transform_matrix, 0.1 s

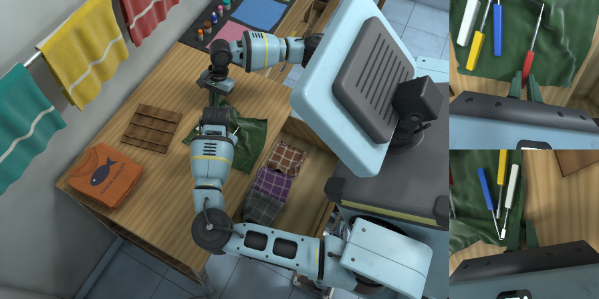R 661 -112 823, -2 31 -95, 100 2 -1, 10. L 545 46 831, 0 -7 -100, -100 8 -1, 12. Base. Camera 263 494 1811, 24 -41 -88, -87 -48 -2
right matrix: -0.019 1.000 -0.017 0.661 0.951 0.023 0.310 -0.112 0.310 -0.010 -0.951 0.823; gripper: 0.010
left matrix: -0.082 -0.997 0.003 0.545 -0.994 0.081 -0.069 0.046 0.068 -0.009 -0.998 0.831; gripper: 0.012
base: 0.000 0.000 0.000

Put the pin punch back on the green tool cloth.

right matrix: -0.020 1.000 -0.013 0.661 0.968 0.023 0.251 -0.112 0.251 -0.007 -0.968 0.821; gripper: 0.018
left matrix: -0.082 -0.997 0.003 0.545 -0.996 0.081 -0.046 0.045 0.045 -0.007 -0.999 0.826; gripper: 0.010
